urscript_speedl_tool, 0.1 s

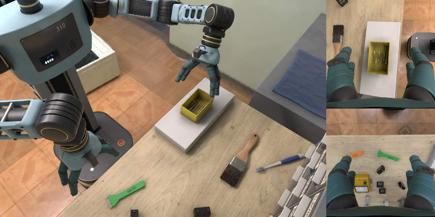R -180 573 234, 0 100 0, 66 0 75, 112, tips 19 -66 131, 19 66 131, -19 66 131, -19 -66 131. L 116 611 538, -24 84 -49, -80 12 59, 112, tips 19 66 131, 19 -66 131, -19 -67 131, -19 66 131. Camera 771, 0 81 58, 100 0 0

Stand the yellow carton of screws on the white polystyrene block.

speedl(in_tool([0.000, 0.000, 0.000, 0.00, 0.00, 0.00]), a=5) # right
rq_move(0) # right
set_thumb([0.000, 0.000, 0.000]) # right
set_index([0.000, 0.000, 0.000]) # right
set_middle([0.000, 0.000, 0.000]) # right
set_ring([0.000, 0.000, 0.000]) # right
speedl(in_tool([0.052, 0.026, -0.014, 0.03, -0.02, -0.01]), a=5) # left
rq_move(0) # left
set_thumb([0.000, 0.000, 0.000]) # left
set_index([0.000, 0.000, 0.000]) # left
set_middle([0.000, 0.000, 0.000]) # left
set_ring([0.000, 0.000, 0.000]) # left
